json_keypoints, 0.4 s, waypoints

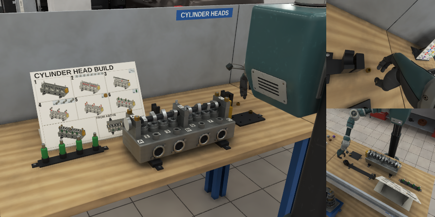R 645 -436 60, -9 -3 -100, 81 -58 -6, 24, tips 16 29 123, 24 68 125, 6 68 125, -10 41 65, -21 40 59. Base. Camera -424 635 640, 79 -45 -42, -48 -88 3
{"arm": {"points": [656.4, -433.0, 179.8, 627.4, -423.6, 61.6, 663.3, -449.3, 59.0], "thumb": [15.6, 28.6, 123.4], "index": [23.7, 68.2, 125.0], "middle": [6.5, 67.6, 124.7], "ring": [-9.6, 40.6, 64.9], "little": [-21.1, 39.5, 58.7]}, "base": [0.0, 0.0, 0.000]}

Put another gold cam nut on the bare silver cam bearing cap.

{"arm": {"points": [664.1, -427.0, 175.3, 651.9, -405.5, 55.3, 679.5, -446.4, 55.3], "thumb": [15.2, 24.4, 123.8], "index": [23.7, 68.7, 125.0], "middle": [5.7, 69.0, 125.1], "ring": [-9.7, 40.9, 66.0], "little": [-20.9, 39.8, 59.9]}, "base": [0.0, 0.1, 0.000]}
